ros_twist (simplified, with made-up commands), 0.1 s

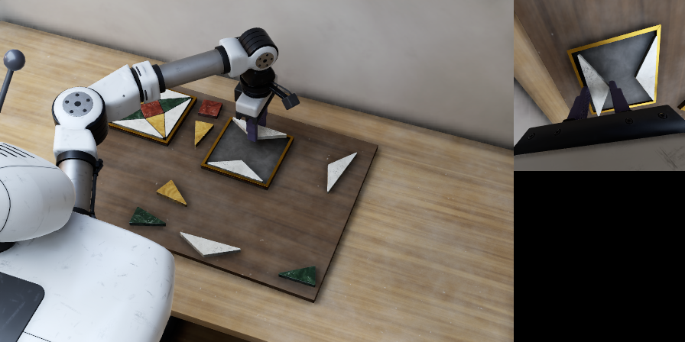R 839 -91 59, 0 0 -100, -100 7 0, 36. Base. Camera -225 -464 1279, 60 21 -77, 34 -94 1

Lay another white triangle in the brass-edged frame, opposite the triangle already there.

twist: {linear: {x: 0.028, y: 0.007, z: -0.005}, angular: {x: 0.00, y: 0.00, z: 0.00}}
gripper: {position: 0.026}
cmd_vel: {linear: {x: 0.000, y: 0.000}, angular: {z: 0.00}}
